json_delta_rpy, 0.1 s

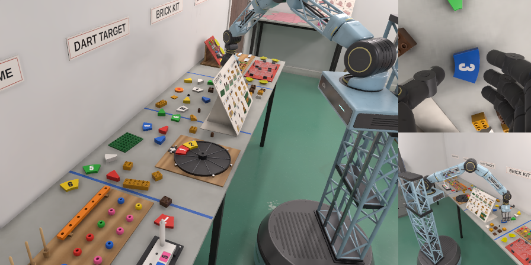R 505 -687 49, -1 0 -100, -72 -69 1, 56, tips 0 -41 176, 30 39 178, 0 38 178, -30 39 178. Base. Camera 706 1174 826, -2 -85 -53, -100 -1 6

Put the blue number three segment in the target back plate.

{"arm": {"position": {"x": -1.5, "y": -0.6, "z": -2.2}}}
